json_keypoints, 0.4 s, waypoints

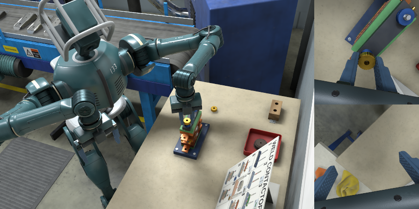R 385 -158 277, 0 0 -100, 0 100 0, 110. L 398 189 169, 0 0 -100, 54 84 0, 28. Base. Camera 1063 -326 1076, -62 37 -69, 59 80 -11
{"right": {"points": [385.4, -157.9, 396.5, 385.5, -222.8, 276.5, 385.4, -92.8, 276.6]}, "left": {"points": [398.2, 188.6, 289.2, 411.3, 208.7, 169.2, 385.6, 168.5, 169.1]}, "base": [0.0, 0.0, 0.000]}

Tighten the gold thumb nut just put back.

{"right": {"points": [385.6, -157.9, 396.1, 385.6, -222.9, 276.1, 385.5, -92.9, 276.2]}, "left": {"points": [398.2, 188.7, 289.5, 415.3, 215.2, 169.6, 381.5, 162.3, 169.5]}, "base": [-0.4, -0.1, 0.000]}
